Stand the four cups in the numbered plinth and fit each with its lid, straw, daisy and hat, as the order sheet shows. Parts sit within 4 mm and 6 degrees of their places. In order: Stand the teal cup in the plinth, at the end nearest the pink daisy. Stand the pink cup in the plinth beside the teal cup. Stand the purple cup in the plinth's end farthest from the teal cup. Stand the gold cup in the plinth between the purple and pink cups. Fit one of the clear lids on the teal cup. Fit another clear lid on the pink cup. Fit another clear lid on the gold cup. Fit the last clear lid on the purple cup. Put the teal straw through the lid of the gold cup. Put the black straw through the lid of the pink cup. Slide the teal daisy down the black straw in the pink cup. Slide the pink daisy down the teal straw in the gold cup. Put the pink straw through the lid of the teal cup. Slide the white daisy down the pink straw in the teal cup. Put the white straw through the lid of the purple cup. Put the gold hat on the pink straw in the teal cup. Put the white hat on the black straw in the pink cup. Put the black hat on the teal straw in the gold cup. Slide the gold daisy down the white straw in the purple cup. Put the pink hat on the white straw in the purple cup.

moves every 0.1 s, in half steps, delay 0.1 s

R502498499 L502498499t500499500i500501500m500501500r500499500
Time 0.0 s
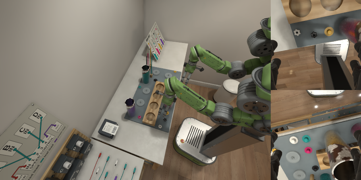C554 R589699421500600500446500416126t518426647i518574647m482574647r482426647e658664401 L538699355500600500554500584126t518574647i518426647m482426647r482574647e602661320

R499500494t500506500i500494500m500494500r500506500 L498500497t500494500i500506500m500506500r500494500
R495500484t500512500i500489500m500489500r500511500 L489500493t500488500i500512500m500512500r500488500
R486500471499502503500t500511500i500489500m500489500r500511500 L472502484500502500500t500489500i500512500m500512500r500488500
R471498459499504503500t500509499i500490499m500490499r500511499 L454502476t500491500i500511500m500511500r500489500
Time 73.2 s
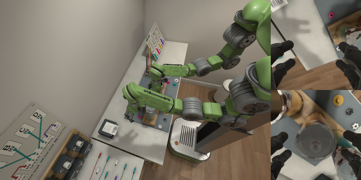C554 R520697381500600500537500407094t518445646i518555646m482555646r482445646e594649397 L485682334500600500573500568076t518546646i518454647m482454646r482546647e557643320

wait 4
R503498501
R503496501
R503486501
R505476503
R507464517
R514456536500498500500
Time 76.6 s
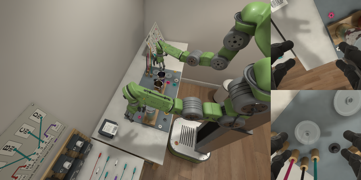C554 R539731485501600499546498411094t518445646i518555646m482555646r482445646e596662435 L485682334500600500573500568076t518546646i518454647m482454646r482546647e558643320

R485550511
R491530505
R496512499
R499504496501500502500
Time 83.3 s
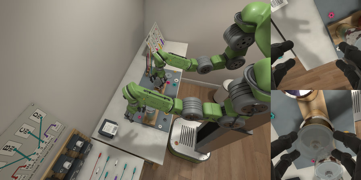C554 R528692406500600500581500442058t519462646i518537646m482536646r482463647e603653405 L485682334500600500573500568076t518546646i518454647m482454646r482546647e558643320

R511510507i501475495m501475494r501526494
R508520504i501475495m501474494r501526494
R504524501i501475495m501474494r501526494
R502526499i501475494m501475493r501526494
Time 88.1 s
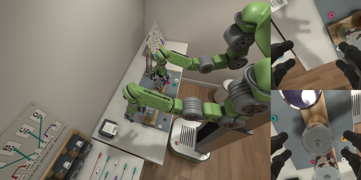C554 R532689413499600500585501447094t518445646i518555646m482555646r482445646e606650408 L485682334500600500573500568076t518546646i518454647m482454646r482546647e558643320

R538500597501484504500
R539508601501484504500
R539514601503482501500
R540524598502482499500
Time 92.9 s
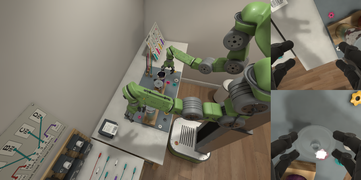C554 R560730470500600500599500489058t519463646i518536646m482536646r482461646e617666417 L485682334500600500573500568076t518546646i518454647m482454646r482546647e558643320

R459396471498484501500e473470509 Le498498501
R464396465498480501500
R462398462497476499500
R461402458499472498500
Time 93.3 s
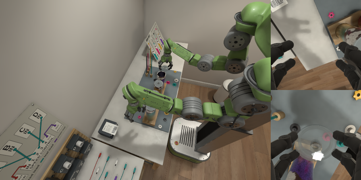C554 R551709464499600501600501499058t519463646i518536646m482536646r482461646e613659418 L485682334500600500573500568076t518546646i518454647m482454646r482546647e558642320

R461412450499472498500
R463428438498474501500
R470456421498478501500
R481482407498480501500
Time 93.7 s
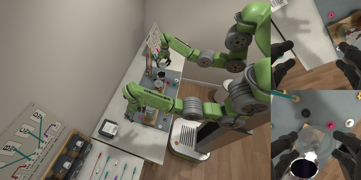C554 R542691453500600501598500519058t519463646i518536646m482536646r482461646e608648417 L485682334500600500573500568076t518546646i518454647m482454646r482546647e558642320

R494502409500484500500
R501512420498490501500
R503514444497494499500
R502510468497496499500
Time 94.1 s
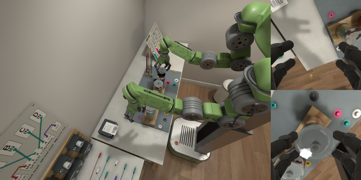C554 R540690433500600501595500530058t519463646i518536646m482536646r482461646e611649411 L485682334500600500573500568076t518546646i518454647m482454646r482546647e558642320

R502506487
hold
Re494524502
hold
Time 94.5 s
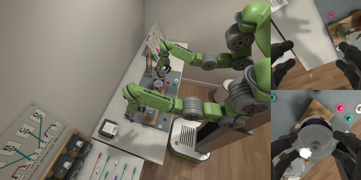C554 R540691431500600500595500532058t519463646i518536646m482536646r482461646e611650410 L485682334500600500573500568076t518546646i518454647m482454646r482546647e558642320

R504498499
hold
R503500501
R500502506
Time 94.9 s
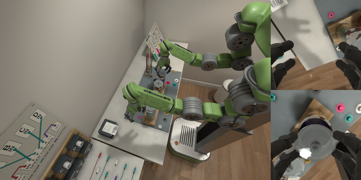C554 R540691431500600500595500532058t519463646i518536646m482536646r482461646e611650410 L485682334500600500573500568076t518546646i518454647m482454646r482546647e558642320

R497504511
R497508511
R498512507
R501520502
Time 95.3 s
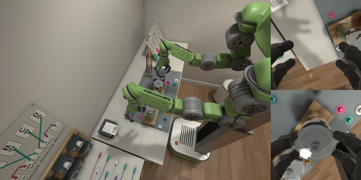C554 R539692433501600500595500532058t519463646i518536646m482536646r482461646e610651411 L485682334500600500573500568076t518546646i518454647m482454646r482546647e558642320

R503526501
R503526501
R502524499501500502500
R504526499i501475494m501475494r501526494
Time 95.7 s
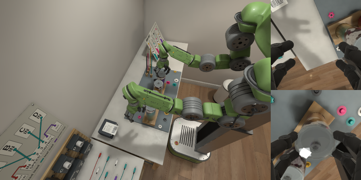C554 R539697433500600500595500532057t519463646i518537646m482537646r482461646e610654411 L485682334500600500573500568076t518546646i518454647m482454646r482546647e558642320

R504532499
R504534499
R504534501
R504536501
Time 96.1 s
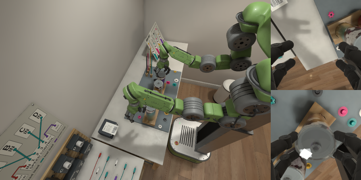C554 R539698433499600501595501531057t519464646i518537645m482537645r482462646e610655411 L485682334500600500573500568076t518546646i518454647m482454646r482546647e557643320

R504532501
R506522500
R504512501
R504504501
R504498499
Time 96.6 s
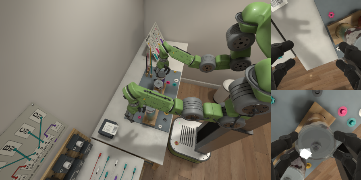C554 R539697433499600500595500532057t519464646i518537646m482537645r482462646e610655411 L485682334500600500573500568076t518546646i518454647m482454646r482546647e557643320

hold
hold
hold
hold
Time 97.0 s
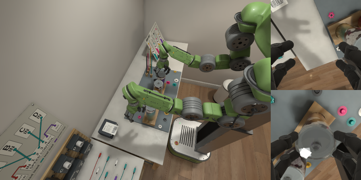C554 R539697433500600500595500532057t519464646i518537646m482537645r482462646e610654411 L485682334500600500573500568076t518546646i518454647m482454646r482546647e558642320

Rt500512498i500480497m500480497r500519497
Rt500504500i500493500m500493500r500507500
R504498501t500499500i500501500m500501500r500499500
Rt500499500i500501500m500501500r500499500
Rt500499500i500502500m500502500r500499500
R502500499t500498500i500502500m500502500r500499500
Rt500494500i500505500m500505500r500495500
Rt499491500i500507500m500507500r500492500
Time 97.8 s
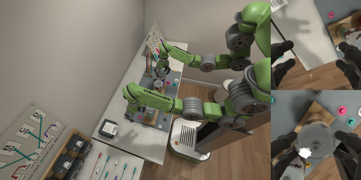C554 R539697433500600500595500532064t519460646i518540646m482540646r482459646e611654411 L485682334500600500573500568076t518546646i518454647m482454646r482546647e558642320

Rt499494500r500494500
Ri500503500r500498500
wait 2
R502498499
R502496499
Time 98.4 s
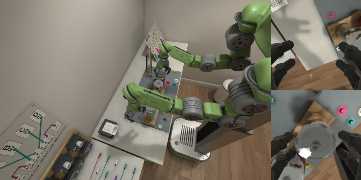C554 R539697433500600500595500532077t518453646i518546646m482547646r482453646e610654411 L485682334500600500573500568076t518546646i518454647m482454646r482546647e558642320

hold
R502490499
R503480501
R502470512500508500500
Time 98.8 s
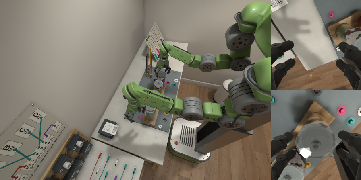C554 R539695433500600500595500531077t518453646i518546646m482547646r482453646e610654411 L485682334500600500573500568076t518546646i518454647m482454646r482546647e558642320

R500466525500516500500
R495470550500520500500
R493480569500520500500
R492494574500516500500
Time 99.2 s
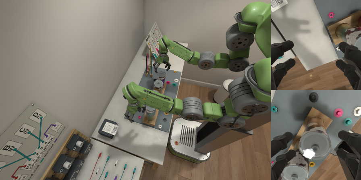C554 R538689440500600500598500521077t518453646i518546646m482547646r482453646e608650413 L485682334500600500573500568076t518546646i518454647m482454646r482546647e558642320

R496502564500510500500
R500504546
R503502528503502501500
R504500511
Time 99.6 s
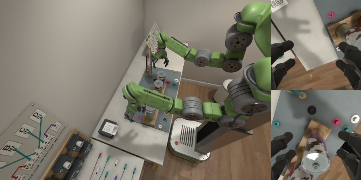C554 R537690453500600499599500515077t518453646i518546646m482547646r482453646e603648419 L485682335500600500573500568076t518546646i518454647m482454646r482546647e558642320

hold
hold
hold
hold
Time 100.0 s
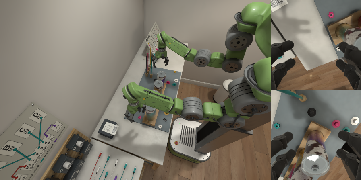C554 R537690453500600500599500514077t518453646i518546646m482547646r482453646e603649419 L485682334500600500573500568076t518546646i518454647m482454646r482546647e558642320

R502510499e498498501 L502510499e496516501
R502526499e493542504 L502526499e496532501
R504540499e491564505 L504540499e496544501
R502546499e495560504 L502546499e496550501
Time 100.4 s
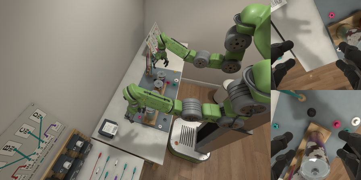C554 R537694453500600500599500514077t518453646i518546646m482547646r482453646e603652419 L485686334500600500573500568076t518546646i518454647m482454646r482546647e557646320

R500544500e496544501 L502544499e496546501
R502534499e496534501 L502534499e498534501
R502516499e498518501 L502516499e498516501
Re498504501 Le496504501
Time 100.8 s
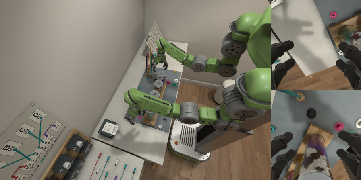C554 R537702453500600500599500514077t518453646i518546646m482547646r482453646e602662419 L485695334500600500573500568076t518546646i518454647m482454646r482546647e557655320

L504498499
R504500499
hold
Rt500502500i500498500m500497500r500502500
R502498499503498501500t500508500i500492500m500492500r500508500
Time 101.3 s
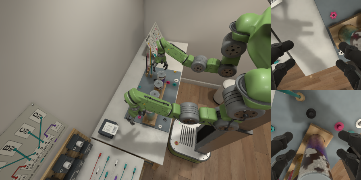C554 R537702453500600500599500514077t518453646i518546646m482547646r482453646e603663419 L485695334500600500573500568076t518546646i518454647m482454646r482546647e557655320

R502496499508496504500t500512500i500488500m500487500r500512500
R499492503516492510500t500512500i500488500m500487500r500512500
R496484508524488515500t500512500i500488500m500488500r500512500
R490474516531484519500t500512500i500488500m500488500r500512500
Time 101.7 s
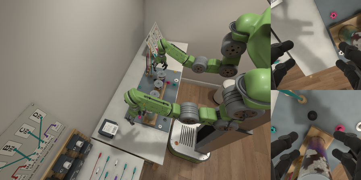C554 R536702454497600506598502517056t518464646i518536646m482536646r482463646e604665418 L485695334500600500573500568076t518546646i518454647m482454646r482546647e557655320

R484464522539482523500t500512500i500488500m500489500r500512500
R481458525545480523500t500512500i500488500m500489500r500512500
R481456525549478522500t500501500i500498500m500499500r500502500
R481458525551480521500t500506498i500491497m500491498r500509497
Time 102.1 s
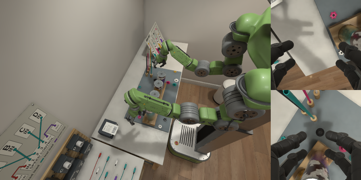C554 R532693460477591534593511534024t518481647i518521646m482521646r482479646e611672412 L485695334500600500573500568076t518546646i518454647m482454646r482546647e557655320

R481460525551482521500t500503500i500497500m500498500r500503500
R479460526552482519500i500496501m500497501r500504501
R479460528552484517500t500499501i500502501m500501501r500498501
R483464524547488514500t500506498i500490497m500489497r500510497
